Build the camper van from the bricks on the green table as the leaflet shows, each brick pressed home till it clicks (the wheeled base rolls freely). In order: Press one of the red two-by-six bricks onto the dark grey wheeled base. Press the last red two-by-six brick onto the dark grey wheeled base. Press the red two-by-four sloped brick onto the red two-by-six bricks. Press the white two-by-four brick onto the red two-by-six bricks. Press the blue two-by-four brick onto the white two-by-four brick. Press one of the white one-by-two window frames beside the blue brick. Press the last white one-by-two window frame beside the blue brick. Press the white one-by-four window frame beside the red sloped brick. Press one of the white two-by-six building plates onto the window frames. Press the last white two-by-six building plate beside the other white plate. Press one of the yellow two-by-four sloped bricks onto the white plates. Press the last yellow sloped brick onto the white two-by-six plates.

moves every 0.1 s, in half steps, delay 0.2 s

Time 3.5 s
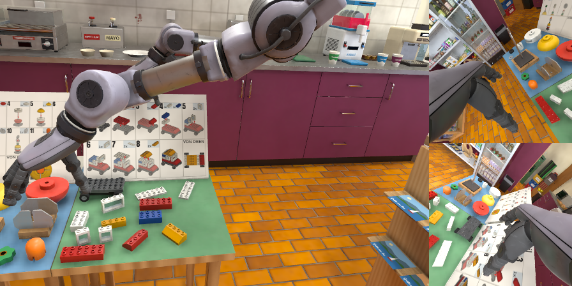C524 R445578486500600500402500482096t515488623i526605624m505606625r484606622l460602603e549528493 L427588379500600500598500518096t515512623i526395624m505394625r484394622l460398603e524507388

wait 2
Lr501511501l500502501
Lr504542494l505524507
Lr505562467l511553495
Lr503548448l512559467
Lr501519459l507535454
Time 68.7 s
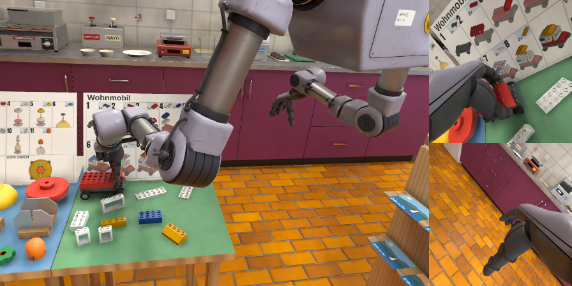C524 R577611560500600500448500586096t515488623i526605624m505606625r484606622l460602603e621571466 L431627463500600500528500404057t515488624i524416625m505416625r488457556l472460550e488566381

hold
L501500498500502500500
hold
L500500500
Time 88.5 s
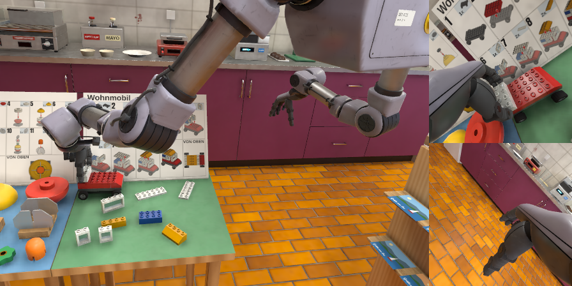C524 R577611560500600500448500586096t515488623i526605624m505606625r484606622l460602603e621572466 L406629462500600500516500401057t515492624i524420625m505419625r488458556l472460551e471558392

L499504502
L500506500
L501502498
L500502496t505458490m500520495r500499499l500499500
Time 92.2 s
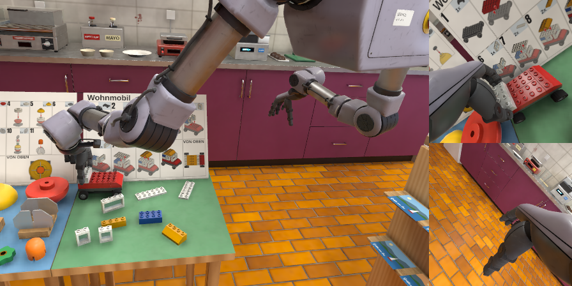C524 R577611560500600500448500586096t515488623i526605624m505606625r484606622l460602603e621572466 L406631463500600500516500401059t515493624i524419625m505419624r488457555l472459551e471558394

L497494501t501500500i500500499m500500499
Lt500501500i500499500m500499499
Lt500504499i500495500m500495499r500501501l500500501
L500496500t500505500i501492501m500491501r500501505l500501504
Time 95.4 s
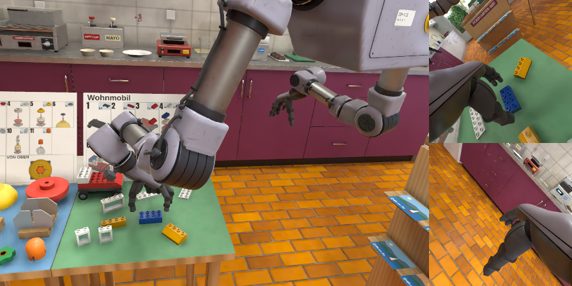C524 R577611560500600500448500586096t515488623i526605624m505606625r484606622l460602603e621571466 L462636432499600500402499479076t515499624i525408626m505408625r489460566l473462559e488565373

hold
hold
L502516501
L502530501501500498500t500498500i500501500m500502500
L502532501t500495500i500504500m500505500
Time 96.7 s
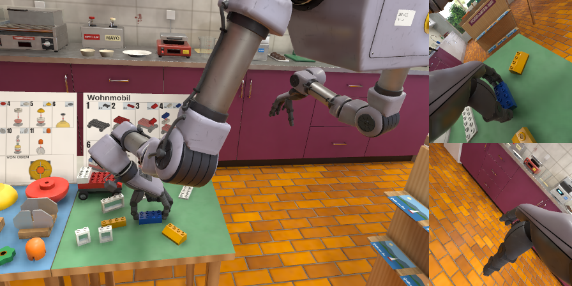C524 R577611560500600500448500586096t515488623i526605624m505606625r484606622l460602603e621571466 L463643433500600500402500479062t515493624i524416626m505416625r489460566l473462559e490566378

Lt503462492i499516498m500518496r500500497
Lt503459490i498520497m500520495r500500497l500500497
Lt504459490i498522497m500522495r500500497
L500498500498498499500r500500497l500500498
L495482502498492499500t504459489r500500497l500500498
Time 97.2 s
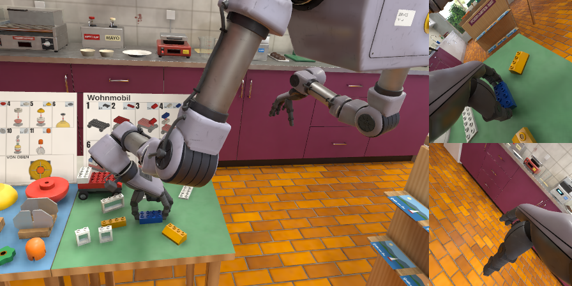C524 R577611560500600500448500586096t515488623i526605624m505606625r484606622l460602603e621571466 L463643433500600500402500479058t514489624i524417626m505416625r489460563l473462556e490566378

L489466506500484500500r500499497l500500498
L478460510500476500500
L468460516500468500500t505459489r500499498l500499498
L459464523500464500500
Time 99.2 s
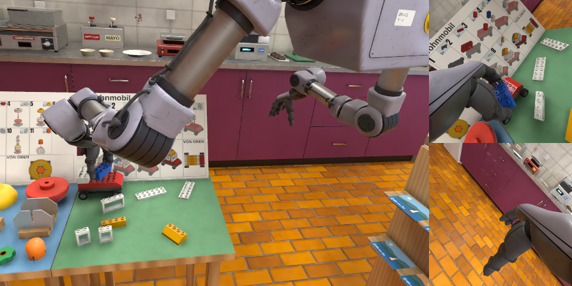C524 R577611560500600500448500586096t515488623i526605624m505606625r484606622l460602603e621571466 L419621455501600499483499401057t514489625i524417626m505417625r488458556l472461551e470556379

L453502527499466502500
L464512521501470503500
L477518512501476503500
L492514503499488502500
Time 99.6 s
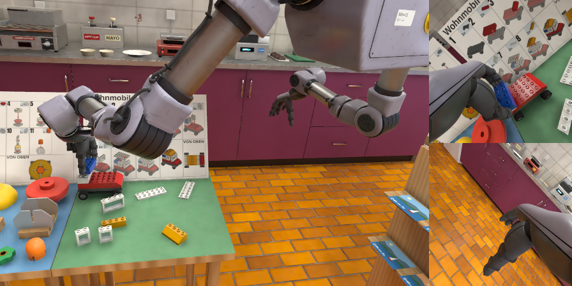C524 R577611560500600500448500586096t515488623i526605624m505606625r484606622l460602603e621571465 L408621461501600500510500400057t514489625i524417626m505417625r488458556l472461551e469557387

L497504501
hold
hold
hold
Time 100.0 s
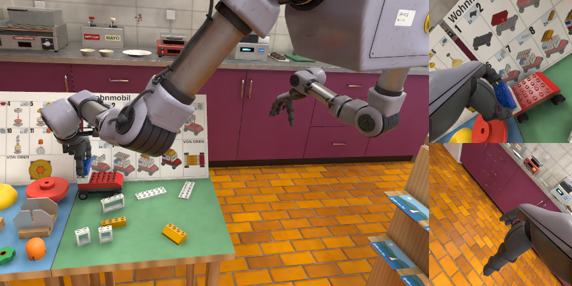C524 R577611560500600500448500586096t515488623i526605624m505606625r484606622l460602603e621571466 L406623462500600500518500402057t514489625i524417626m505417625r488458556l472461551e470557389

L500504500500502500500
L500506500
L500506500t506459489r500499500l500499499
L503506499
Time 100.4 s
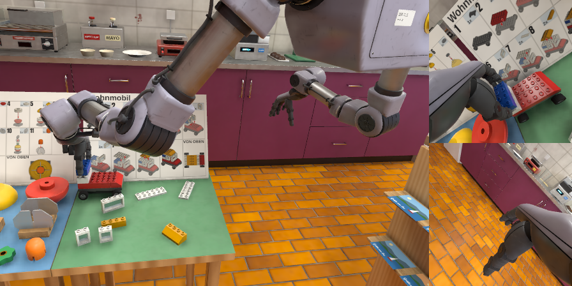C524 R577611560500600500448500586096t515488623i526605624m505606625r484606622l460602603e621571466 L406624462500600500517500401057t514489625i524417626m505417625r488458556l472461551e470557389

L502506501
L500506500
L499504497
L502504495
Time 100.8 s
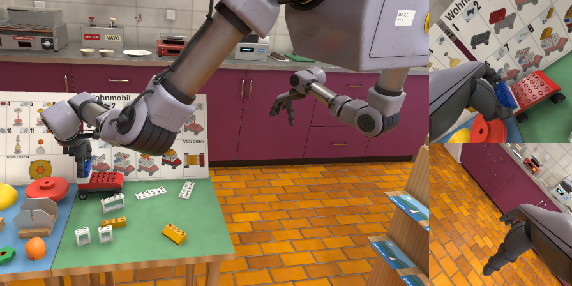C524 R577611560500600500448500586096t515488623i526605624m505606625r484606622l460602603e621571466 L406625462500600500517500401057t516489625i524417626m505417625r488457556l472460550e470558390

hold
hold
L499504502t503459489
L499504506
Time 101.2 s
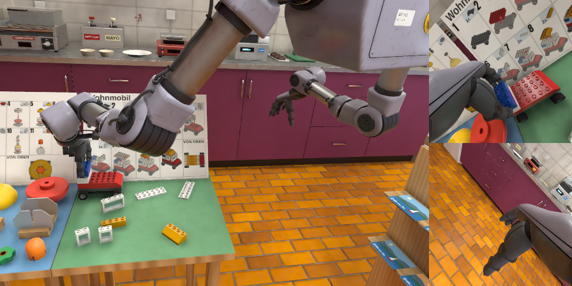C524 R577611560500600500448500586096t515488623i526605624m505606625r484606622l460602603e621571466 L406625462500600500517500401057t517489625i524417626m505417625r488457556l472460550e470558389

hold
hold
L503504499
L504504495
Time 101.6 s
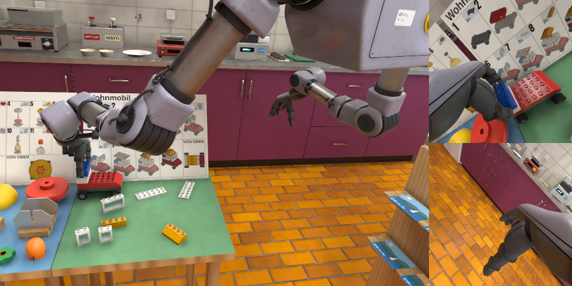C524 R577611560500600500448500586096t515488623i526605624m505606625r484606622l460602603e621571466 L406625462500600499517499401057t516490625i524417626m505418625r488457556l472460550e470558390

L504508495
L504512495t502458489i499520497m500520495
hold
hold
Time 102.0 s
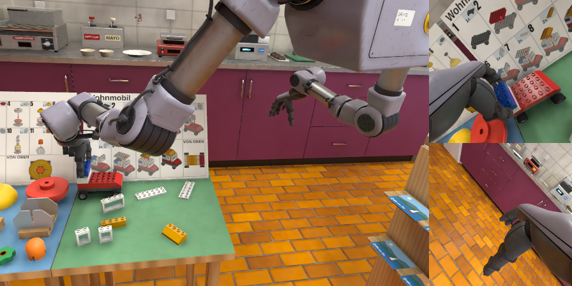C524 R577611560500600500448500586096t515488623i526605624m505606625r484606622l460602603e621571466 L406625462500600500517500401057t516490625i524417626m505418625r488457556l472460550e470558389

hold
hold
hold
hold
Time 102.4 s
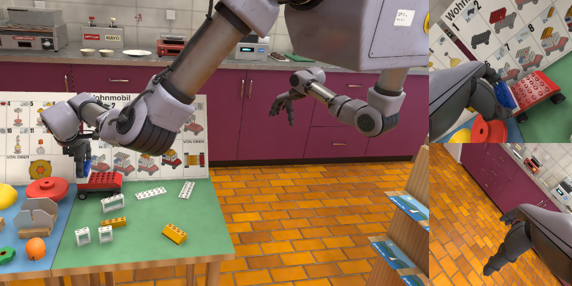C524 R577611560500600500448500586096t515488623i526605624m505606625r484606622l460602603e621571466 L406625462500600500517500401057t515489625i524417626m505417625r488457556l472460550e470558389

L503504497
L501500498
L498498499
L496498498500502500500
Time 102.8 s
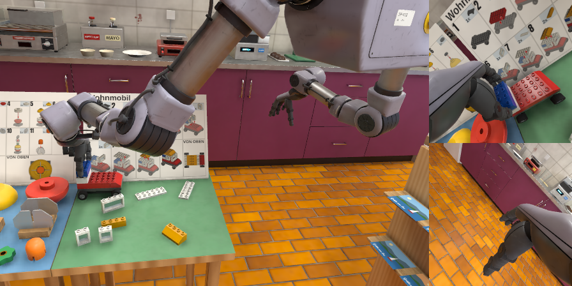C524 R577611560500600500448500586096t515488623i526605624m505606625r484606622l460602603e621572466 L406625462500600500517500401057t514489625i524417626m505417625r488457556l472460550e470558389

hold
hold
L500504500
L500506500
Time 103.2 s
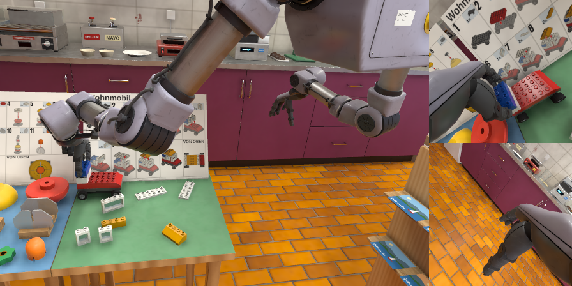C524 R577611560500600500448500586096t515488623i526605624m505606625r484606622l460602603e621571466 L406624462500600500516500401057t514489625i524417626m505417625r488457556l472460550e470557390

L501504498
L502502496
hold
hold
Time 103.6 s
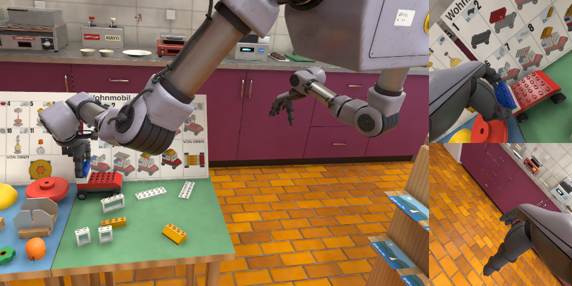C524 R577611560500600500448500586096t515488623i526605624m505606625r484606622l460602603e621571466 L406625462500600500516500401057t514489625i524417626m505417625r488457556l472460550e470557390

L500504500
L499504506
hold
hold
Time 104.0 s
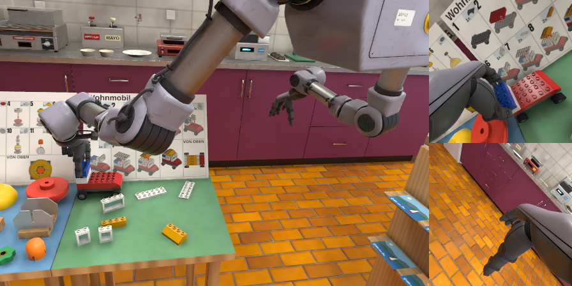C524 R577611560500600500448500586096t515488623i526605624m505606625r484606622l460602603e621571466 L406625462500600500516500401057t514490625i524417626m505417625r488457556l472460550e470557390

L503502499
L504502495t505458489
L503506497
L503510497
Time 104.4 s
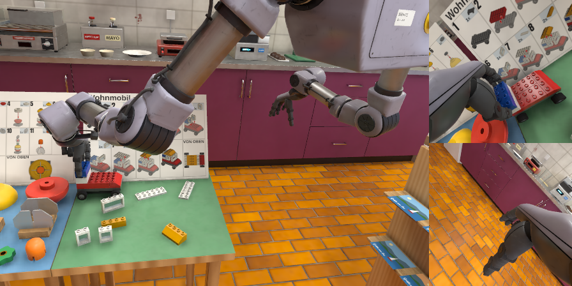C524 R577611560500600500448500586096t515488623i526605624m505606625r484606622l460602603e621571466 L406625462500600500516500401057t514489625i524417626m505417625r488457556l472460550e470557390

hold
hold
hold
hold
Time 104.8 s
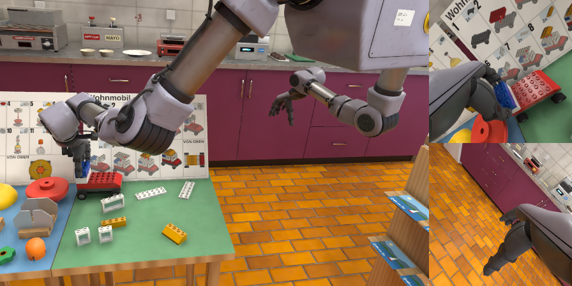C524 R577611560500600500448500586096t515488623i526605624m505606625r484606622l460602603e621571466 L406625462500600500516500401057t514489625i524417626m505417625r488457556l472460550e470557390

hold
L506510496499500497500
L506512496
L505516494
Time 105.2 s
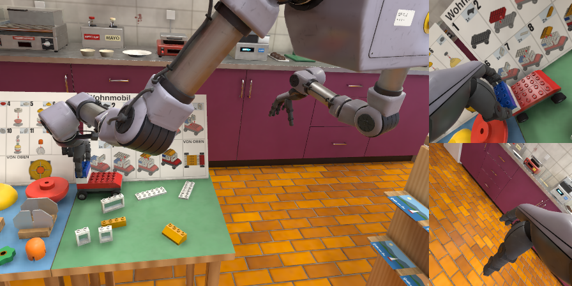C524 R577611560500600500448500586096t515488623i526605624m505606625r484606622l460602603e621571466 L406625462500600500516500401057t514489625i524417626m505417625r488457556l472460550e470557390

L508520493
L510526492
L513532491497500497500
L516536490
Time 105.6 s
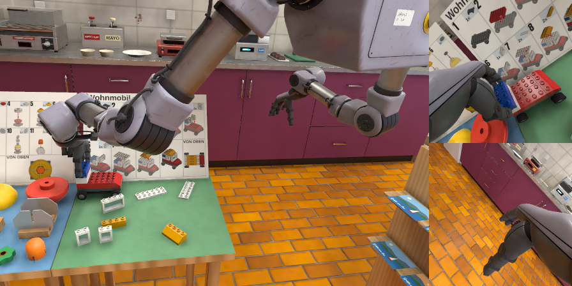C524 R577611560500600500448500586096t515488623i526605624m505606625r484606622l460602603e621571466 L406625462500600500516500401057t514489625i524417625m505417625r488457556l472460550e470557390

L515534487
hold
hold
L517532488
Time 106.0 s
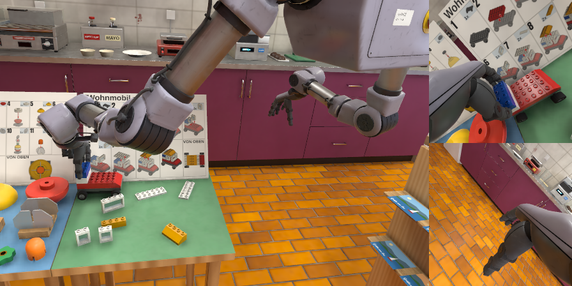C524 R576611560500600500448500586096t515488623i526605624m505606625r484606622l460602603e621571466 L406626462500600500516500401057t514489624i524417625m505417625r488457556l472460550e470557390

hold
hold
hold
hold
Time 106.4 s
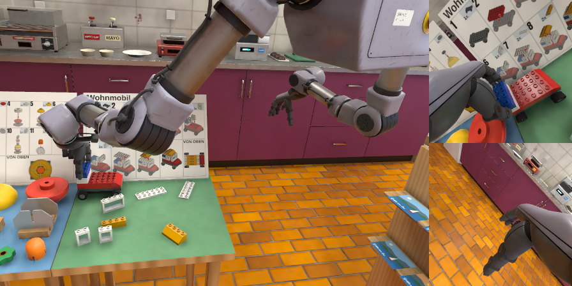C524 R576611560500600500448500586096t515488623i526605624m505606625r484606622l460602603e621571466 L406627462500600500516500401057t514489624i524417625m505417625r488457556l472460550e470558390

L510520492t502476496i499512499m500512498
L507510494498500499500t500498500i500501500m500501500
L503504497t500501500i500499500m500500501
L500498500m500500501
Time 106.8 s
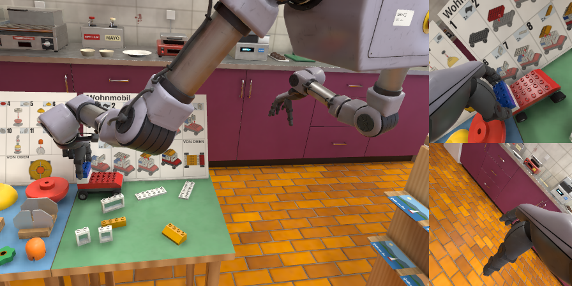C524 R577611560500600500448500586096t515488623i526605624m505606625r484606622l460602603e621572466 L406626462500600500516500401059t514490624i524416625m505416625r488457556l472460550e470558390

L497496501500500500500t500501500m500501500
L497498501i500500501m500500499
Lt500504500i500496500m500496499
L499496502t501509500i501492500m500492500r500502504l500502504
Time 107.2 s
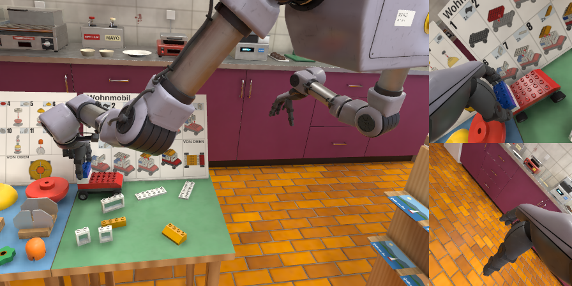C524 R577611560500600500448500586096t515488623i526605624m505606625r484606622l460602603e621572466 L406626461500600500516500401063t514492624i524414626m505415625r488457556l472460550e470557390

L500482500t501507500i501494500r500501505l500501504
L502466495t500502500i500498500m500497501r500501505l500501504
L505458480500494500500t500498500i500502500m500501500r500501505l500501505
L511460461500488500500t500499500i500500499m500502500r500502505l500501505
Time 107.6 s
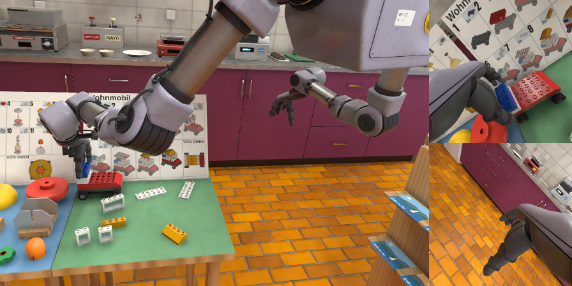C524 R577611560500600500448500586096t515488623i526605624m505606625r484606622l460602603e621571466 L406622461500600500516500401077t515499624i525407626m505407625r488458561l473461554e470557387

L523474434500484500500t500496500i500503500m500505500
L531492413500482500500t500493500i499506500m500508500
L533506403500480500500t500490500i499509500m500510500
L533514403501480498500t500489500i499510500m500510500
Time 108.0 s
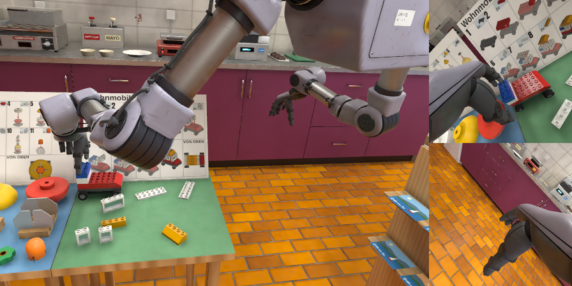C524 R577611560500600500448500586096t515488623i526605624m505606625r484606622l460602603e621571466 L411616448499600500527500404068t515494624i524411626m505413625r489460566l473462559e471553367

L536524402501480498500t500489500i499510500m500510500
L535532404500480500500t500490500i499510500m500511500
L532536409500482500500t500491500i499510500m500505500
L531536413501482498500t500497500i499505500m500505500
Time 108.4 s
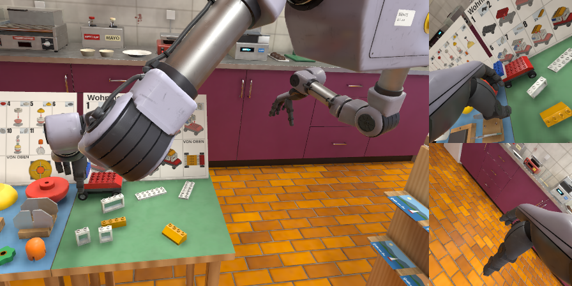C524 R577611560500600500448500586096t515488623i526605624m505606625r484606622l460602603e621571466 L418621427500600500541500409041t515481625i523425625m505426625r489460566l473462559e474542345

L525530426501484498500t500497500i500504500m500503500
L522528437500486500500t500497499m500503499
L516528455500490500500t501488497i499507498m500506498r500499498l500500498
L510524474500492500500t500500499i500501500m500501500r500500501l500501500
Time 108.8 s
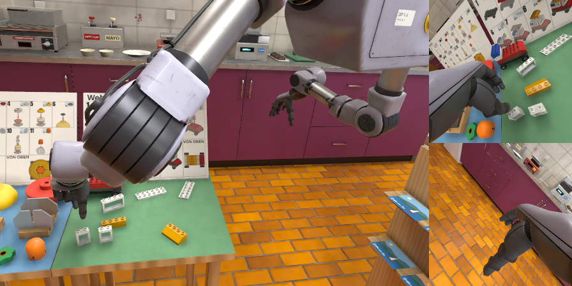C524 R577611560500600500448500586096t515488623i526605624m505606625r484606622l460602603e621571466 L424627411500600500552500415030t515476624i522431625m505431625r489460566l473462559e479536336

L502514490t500496500i500503500m500502500r500500499l500500499
Lt499504502i500497501m500498501r500500501l500500501
Lt500503501
hold
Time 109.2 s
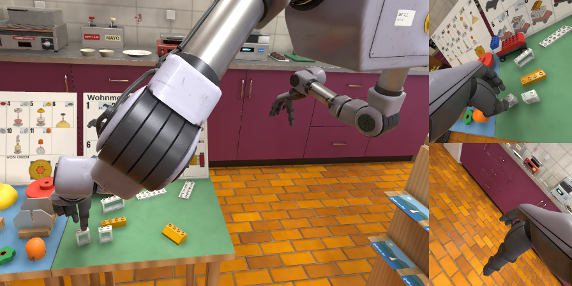C524 R577611560500600500448500586096t515488623i526605624m505606625r484606622l460602603e621571466 L425631407500600500555500417023t515471624i522434625m505434625r489460565l473462559e482538335

hold
hold
L499514502
L499526502t500498500i500502500m500501500
L499530502t500495500i499505500m500505500
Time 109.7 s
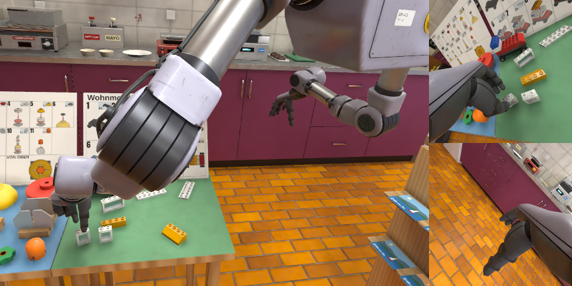C524 R577611560500600500448500586096t515488623i526605624m505606625r484606622l460602603e621571466 L425631407500600500555500416028t515475624i522432625m505432625r489460566l473462559e483539336

L498526499497502501500i499506500
L500514500t500496500i499506500m500505500
L500504500500500500500t500496500i499506500m500505500
Li499506500m500505500
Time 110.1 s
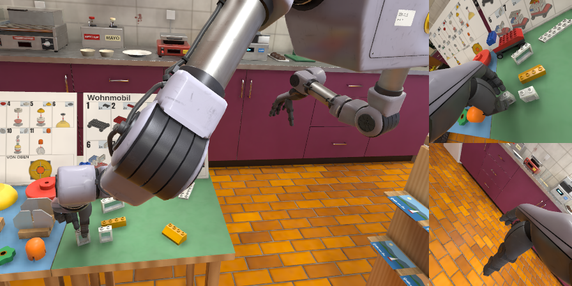C524 R577611560500600500448500586096t515488623i526605624m505606625r484606622l460602603e621571466 L425637407500600499554500416018t515470624i522437626m505437625r489460566l473462559e485544339

Lt500501500i500502500m500505500
Lt501493498i500505498m500503498
Lt502477492i499511495m500508495r500500498l500500498
Lt504464484i499517493m500514492r500500497
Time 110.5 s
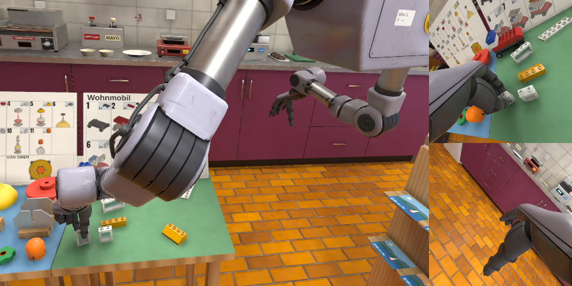C524 R577611560500600500448500586096t515488623i526605624m505606625r484606622l460602603e621571466 L425637407500600500555500416014t515470625i521442626m505442626r489460566l473462559e485544339

Lt505462482i498519492m500516492r500500497l500500497
Li498520492r500500497
Li498521491m500517491r500500497l500500498
L501498503r500500497l500500498
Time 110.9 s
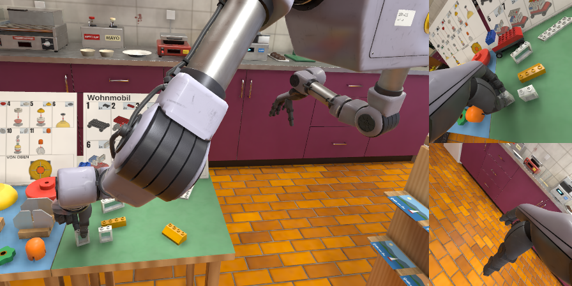C524 R577611560500600500448500586096t515488623i526605624m505606625r484606622l460602603e621571466 L425637407500600500555500416010t515466624i521442626m505442625r489460563l473462557e485544339

L499482506500502500500r500499497l500500498
L497466516500506500500
L492456536500512500500r500499497l500499498
L491452559500516500500
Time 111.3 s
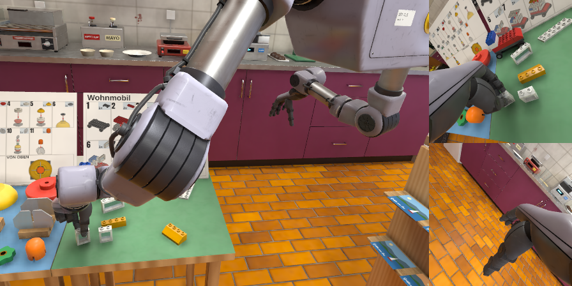C524 R577611560500600500448500586096t515488623i526605624m505606625r484606622l460602603e621571466 L425635408500600500554500416010t515466624i521442626m505442625r488459559l473462554e483541338

L488450580500518500500
L483448591500520500500r500499499l500499499
L482446597500522500500
L485448596501522498500
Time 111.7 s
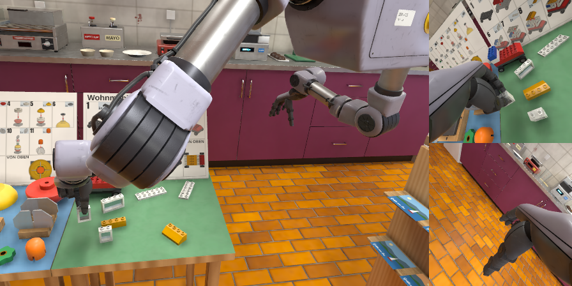C524 R577611560500600500448500586096t515488623i526605624m505606625r484606622l460602603e621571466 L423624422500600499543500410010t515466624i521442626m505442625r488458556l473461552e476542343

L486452599501522498500i498521490l500499499
L485456596500520500500
L485468586500518500500
L488482571500514500500
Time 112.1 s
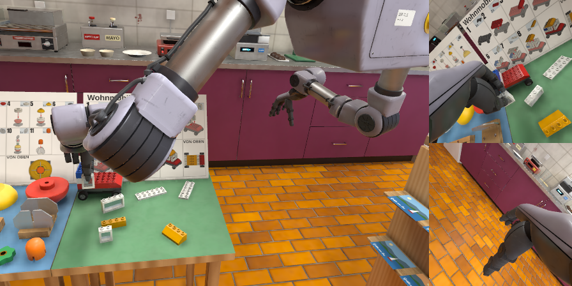C524 R577611560500600500448500586096t515488623i526605624m505606625r484606622l460602603e621571465 L419613443500600500527500404010t515466624i521442626m505442625r488457556l472460551e472550359

L490500550502512501500
L497514527500508500500
L500512509
hold
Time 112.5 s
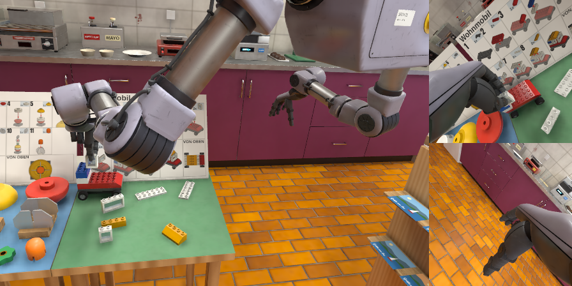C524 R577611560500600500448500586096t515488623i526605624m505606625r484606622l460602603e621571465 L416611457500600500517500401010t514466624i521442626m505442625r488457556l472460551e472556373

hold
hold
L500502500
hold
hold
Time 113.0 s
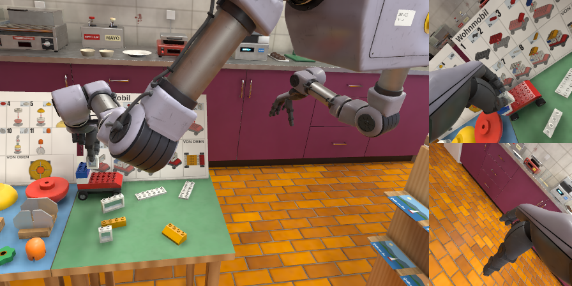C524 R577611560500600500448500586096t515488623i526605624m505606625r484606622l460602603e621571466 L417612458500600500517500401010t514466624i521442625m505442625r488457556l472460551e472556373

hold
L503502499503500499500
L503506497503500497500
L503516497503500497500
L500524500503500497500
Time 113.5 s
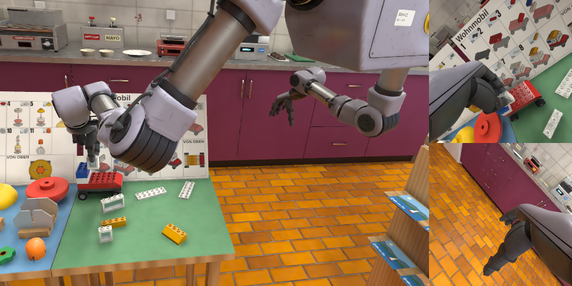C524 R577611560500600500448500586096t515488623i526605624m505606625r484606622l460602603e621571466 L417613457501600501517501401010t514466624i521442625m505442625r488457556l472460551e472556373

L500526500t507464481
L498528499
L498528499
L497524501
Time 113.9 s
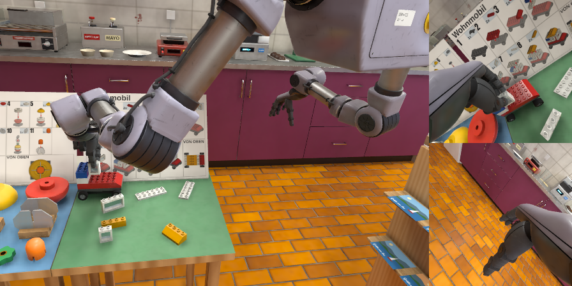C524 R577611560500600500448500586096t515488623i526605624m505606625r484606622l460602603e621571466 L417618457502600503517502401009t515466624i521442626m505442625r488457556l472460551e473557375

L497518501
L496510498
L496504498
L496502498t505465482i498522490
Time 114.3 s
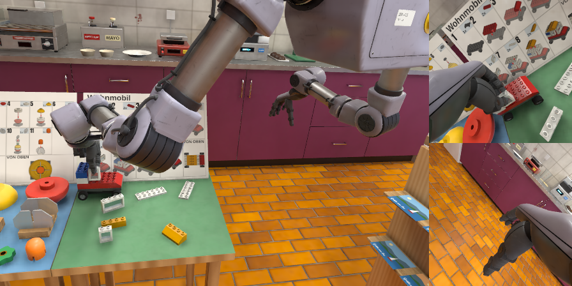C524 R577611560500600500448500586096t515488623i526605624m505606625r484606622l460602603e621571466 L416622457502600503517502401009t516466624i521441626m505442625r488457556l472460551e474558377

L497504501
hold
L500504500
L500504500
